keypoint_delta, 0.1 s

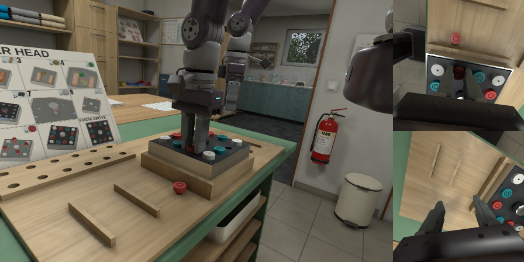R 110 109 681, -1 100 0, -2 0 -100, 60. L 9 165 453, 1 100 0, -80 1 59, 24. Base. Camera 262, 3 28 96, 100 -9 0

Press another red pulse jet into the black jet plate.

R501500500499499499499500499 L500509500510499492492500506 B500500500
